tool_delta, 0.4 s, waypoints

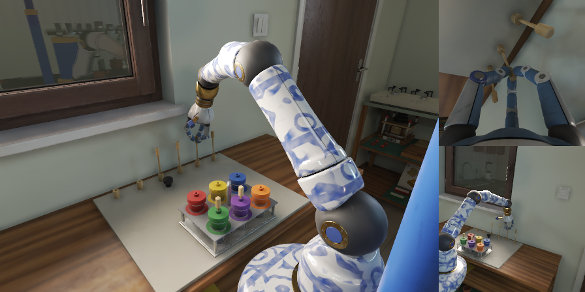R -86 390 923, -22 95 24, -63 -33 71, 9, tips 0 -12 146, 10 5 146, -12 7 146. Base. Camera 522, 0 42 91, 100 0 0

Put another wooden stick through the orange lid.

R500506479500500500498t500518489i475487481m524485482 B500500500
